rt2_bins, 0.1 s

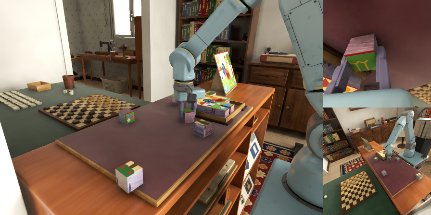R 476 43 44, 0 1 -100, 49 87 0, 39. Base. Camera 125 609 309, 58 -74 -34, -78 -62 0

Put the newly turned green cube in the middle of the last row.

0 128 128 129 128 128 128 152 128 128 128
